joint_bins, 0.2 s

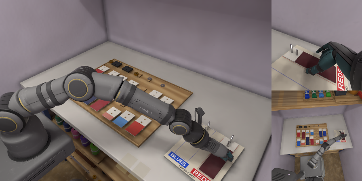R joints 43 62 -20 59 20 16 43, 465 -547 42, 49 -6 -87, -10 -100 2, 43, tips 13 1 105, 13 77 105, 5 37 62. Torso joints 514. Base. Camera -22 -612 651, 58 53 -62, 65 -76 -4

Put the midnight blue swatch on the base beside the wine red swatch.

122 113 125 143 127 129 129 118 128 133 128 128 122 128 128 128 127 128 128 128 128
